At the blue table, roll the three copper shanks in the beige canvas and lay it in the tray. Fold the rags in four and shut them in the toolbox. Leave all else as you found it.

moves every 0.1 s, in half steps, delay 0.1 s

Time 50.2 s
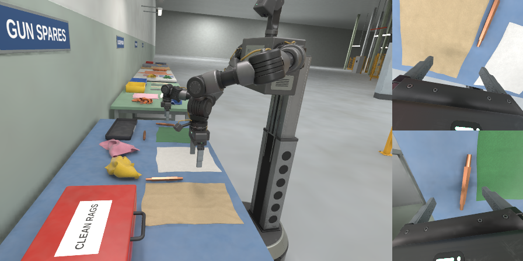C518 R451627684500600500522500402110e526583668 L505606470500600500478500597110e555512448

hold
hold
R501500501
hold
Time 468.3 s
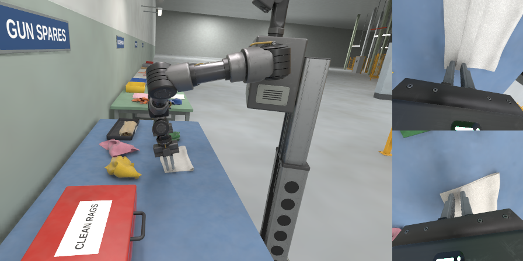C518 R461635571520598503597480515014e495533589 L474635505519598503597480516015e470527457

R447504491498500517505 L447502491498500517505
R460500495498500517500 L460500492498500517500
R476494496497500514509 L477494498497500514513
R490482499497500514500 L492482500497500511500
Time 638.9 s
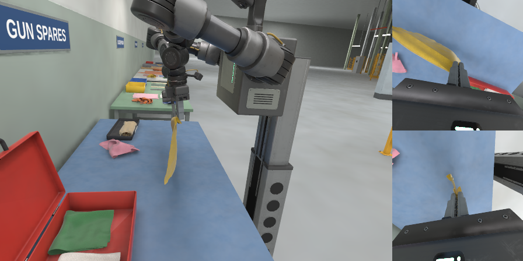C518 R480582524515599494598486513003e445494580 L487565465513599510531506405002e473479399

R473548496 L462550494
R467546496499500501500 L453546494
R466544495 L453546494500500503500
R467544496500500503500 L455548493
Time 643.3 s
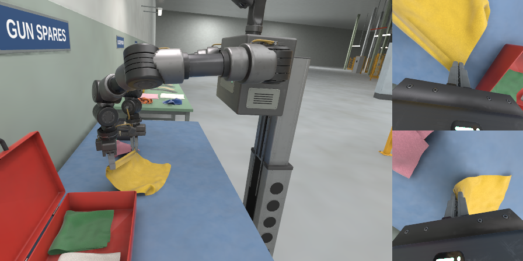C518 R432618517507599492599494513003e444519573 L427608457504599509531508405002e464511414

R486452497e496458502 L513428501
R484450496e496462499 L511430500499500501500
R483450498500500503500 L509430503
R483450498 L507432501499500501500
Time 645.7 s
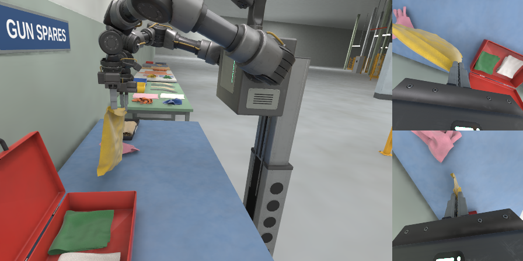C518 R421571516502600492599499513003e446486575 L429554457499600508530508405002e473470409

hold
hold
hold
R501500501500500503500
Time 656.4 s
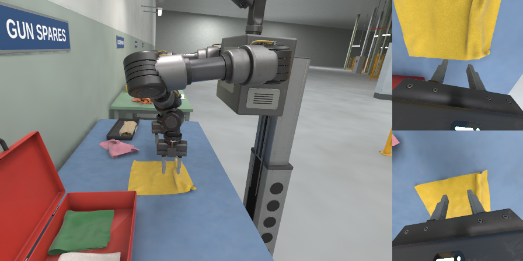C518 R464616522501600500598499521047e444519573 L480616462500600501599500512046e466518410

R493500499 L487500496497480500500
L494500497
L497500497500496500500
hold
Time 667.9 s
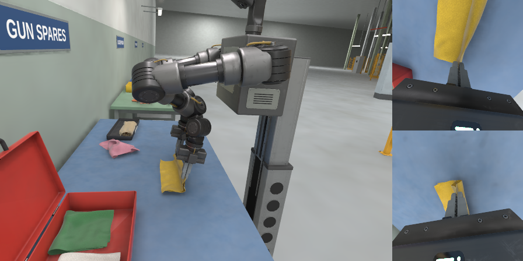C518 R485624527479598496596521518002e449531548 L496624465479598495596521518003e464530443

R540534508497500509500e535536417 L538534506499500507500
R537534508499500507500e539546430 L538534506499500507500
R536536506500500506500e541552443 L536534509499500507500
R528530505e533542460 L528530508
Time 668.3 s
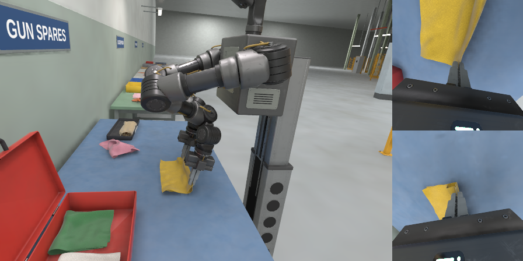C518 R493632528474596495595527518002e456540535 L505632466474596495595526518003e469541456

R520522502e522528477 L520522505
R510512501499500501500
L503504500
hold
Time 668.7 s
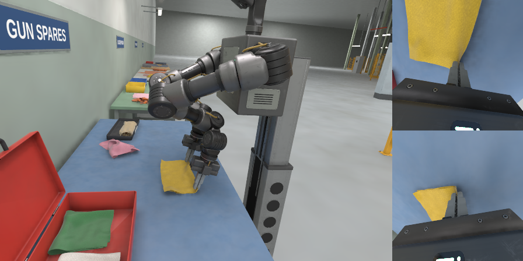C518 R496635529473596494594528517002e459544531 L507635467473596495595527518003e471545460

hold
R503498503503500494512 L504500498501500496512
R507494504504500490533 L507496498501500490533
R510484504505502480500 L511486500502500483500
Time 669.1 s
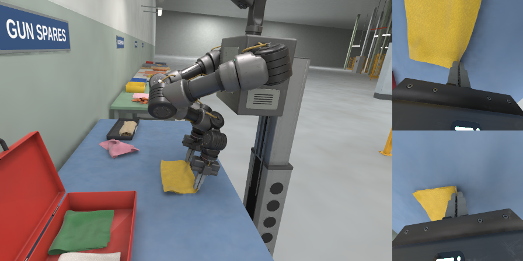C518 R496635529476597496595525518015e457543535 L508635467476597495595524518016e470544456

R511470503505500474527 L511472503504500476527
R497450500504500473500 L500452500505504474500
R483436498504500476500 L484438499505508477500
R466436501502500483500 L476440499504518484500
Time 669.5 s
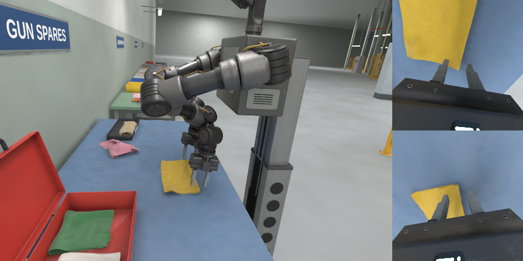C518 R497628529490599498598510518042e449532548 L509628467489599497598511517043e465534441

R459446508 L473454502501528490504
R451456522500498497500 L478466506500536497500
R447462532 L478470509499538499500
R441466538500498497500 L478474512499536499500
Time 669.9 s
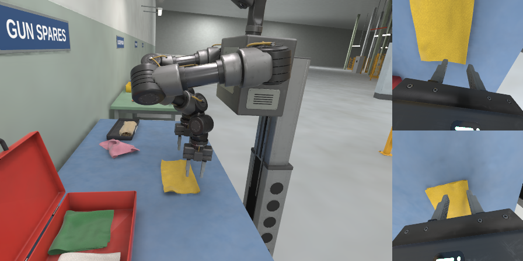C518 R488618532496600499598504519042e444519563 L504620468495600500600505498047e463525434

R440470542e495446601 L476476513499536499504
R437472542 L478480515500536500500e496470499
R439474541501500499500 L479484516500536500500e496476499
R440476537501498499500 L481490517499536499500e497482503
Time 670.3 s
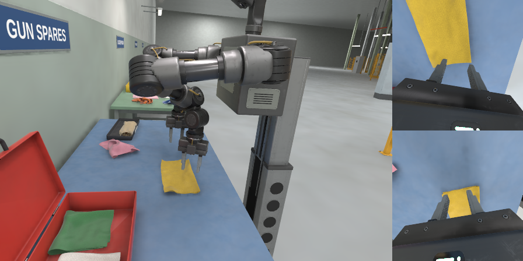C518 R475611541497600500598503520042e444509582 L499615471496600500595504470051e462519433

R443476531500498497503 L481492517499536499504e499486501
R444476527 L483496517499536499500
R447478524 L483496520500536500500
R448478522 L483496520500536497500
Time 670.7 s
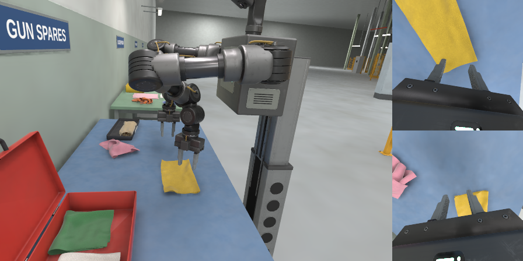C518 R465607546499600499598502520045e447503594 L496614474497600500587503451055e462517434

R450478521 L483496520500536497504
R448480520 L484498523499536499500
R448480520501500499500 L484498526500536500500
R449482518 L484498529500536500500
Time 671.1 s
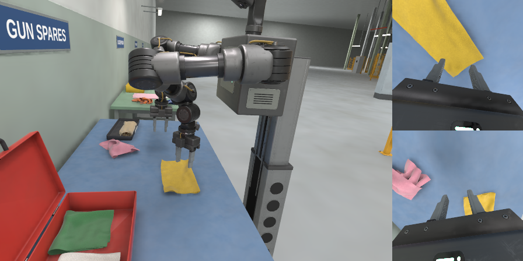C518 R455603550499600500598501520045e450499601 L492613478498600500572502431059e461516435

R451482517 L484498529500536500505
R449482515500498500500 L484498529499536499500
R451484517 L485498530499536499500
R452486515e504482504 L485498533499536499500
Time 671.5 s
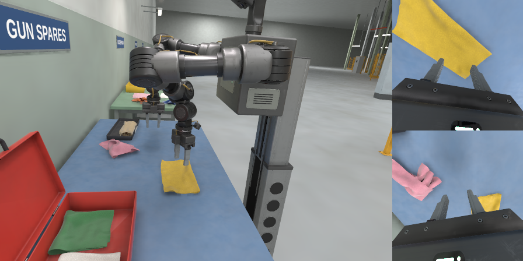C518 R444599554500600500598500521045e451496604 L489613485499600500550501414064e461515439

R452486512 L487500534500536500504
R451486511 L485500536500536500500
R455488509 L488500536501536499500e502490532
R462492508501500499500 L491498530500528497500
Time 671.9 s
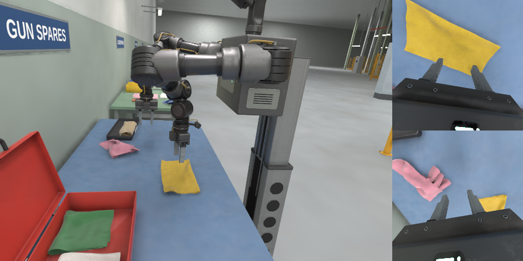C518 R435597556500600500598500521045e452493604 L486613491499600500528500404068e461514445

R473494505 L493498521500520500500
R487498502 L496500510500510500500
hold
hold
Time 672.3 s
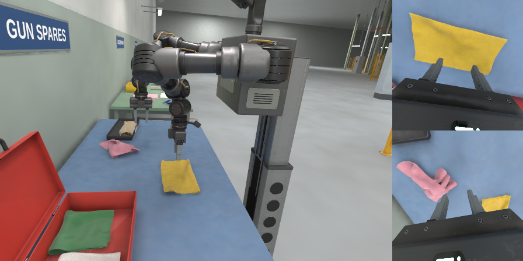C518 R431596557501600500598499521045e451493603 L485613494500600500518500402068e461513448

hold
hold
L501512501
L504526501
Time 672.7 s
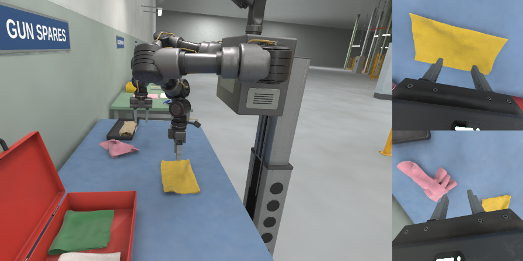C518 R431596557500600500598500521045e451493603 L485613494500600500519500402068e461513447

L506544500
L507554501
L507560501
L507560501e511562500
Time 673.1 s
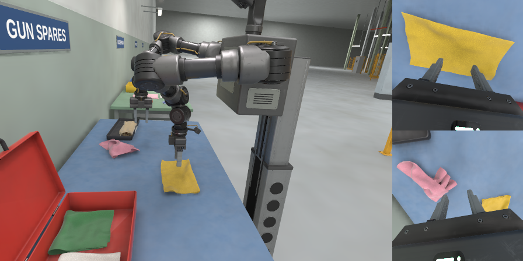C518 R431596557500600500598500521045e451493603 L487625495500600500519500402068e463522448

L507560501500498500500e514570491
L507558501e515566490
L506548500
L503534500
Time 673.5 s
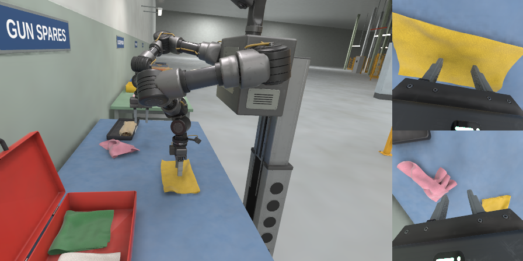C518 R431596557500600500598500521045e451493603 L488635495500600500519500402068e465534447

R500500500 L501518501
hold
hold
hold
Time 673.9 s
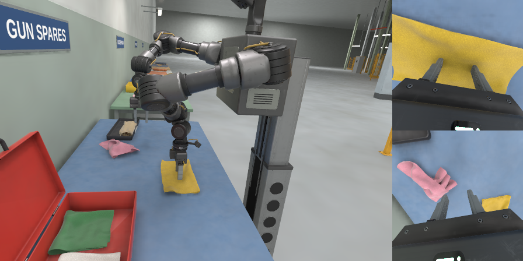C518 R431596557500600500598500521045e451493603 L488636495500600500519500402068e466536447

hold
L501500499
L500502500
L500504500
L500506500
L501506499
L501506499500500500492
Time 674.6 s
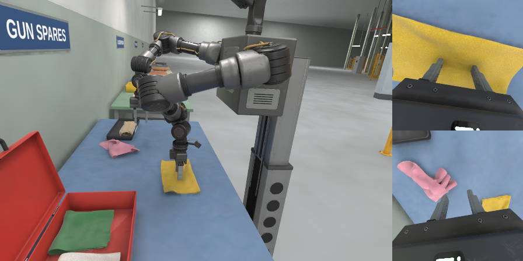C518 R431596557500600500598500521045e451493603 L488637495500600500519500402068e466536447

hold
hold
L500504500
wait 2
L501504499500500500495
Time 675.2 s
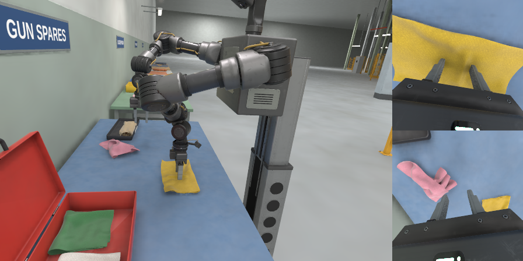C518 R431596557500600500598500521045e451493603 L488637495500600500519500402060e466536447

hold
L500504497500500500494
hold
L499504499500500500494
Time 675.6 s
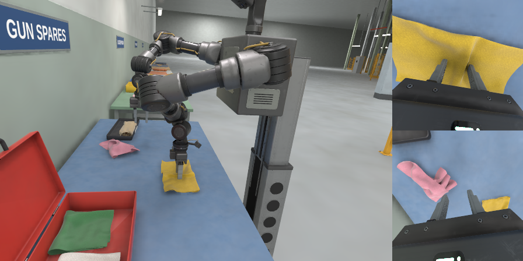C518 R431596557500600500598500521045e451493603 L488637495500600500519500402049e466536447

hold
L500504500500500500494
hold
L500504500500500500494
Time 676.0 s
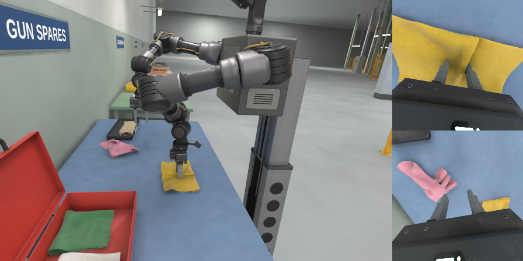C518 R431596557500600500598500521045e451493603 L488637495500600500519500402038e466536447

hold
L500504500500500500495
hold
L499504499500500500493
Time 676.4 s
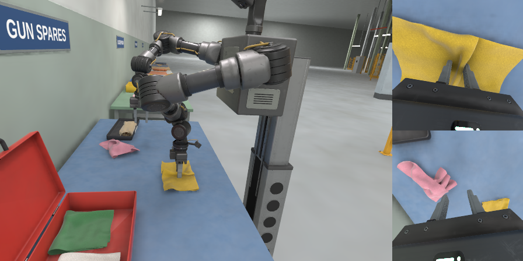C518 R431596557500600500598500521045e451493603 L488637495500600500519500402028e466536447

hold
L500504500500500500494
hold
L500504500500500500494
